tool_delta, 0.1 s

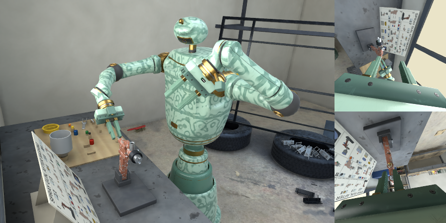R -185 495 944, 40 63 -66, 85 0 52, 16. L 35 274 778, -71 70 -4, -68 -70 -22, 52. Base. Camera 708, 2 37 93, 100 -4 0

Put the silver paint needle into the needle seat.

R501500500500500500484 L500500500500500500500 B500500500
